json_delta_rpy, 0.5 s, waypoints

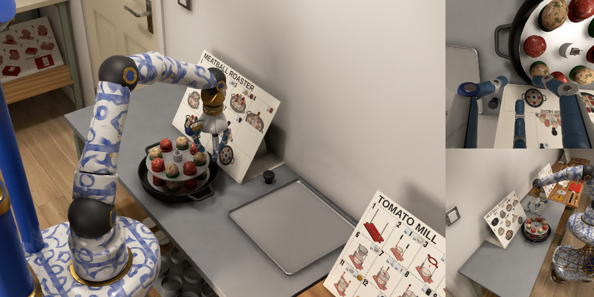R 526 176 147, -1 2 -100, 40 91 1, 49, tips 0 -32 146, 28 16 146, -28 17 146. Base. Camera -262 -990 1235, 46 65 -61, 82 -58 0

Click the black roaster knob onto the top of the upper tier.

{"arm": {"position": {"x": 79.6, "y": -98.4, "z": -41.1}, "rotation": {"roll": 1.2, "pitch": -2.3, "yaw": 17.7}, "thumb": {"thumb_x": 0.0, "thumb_y": 0.8, "thumb_z": 0.0}, "index": {"index_x": 0.1, "index_y": 0.0, "index_z": -0.1}, "middle": {"middle_x": 0.7, "middle_y": -0.5, "middle_z": -0.1}}}
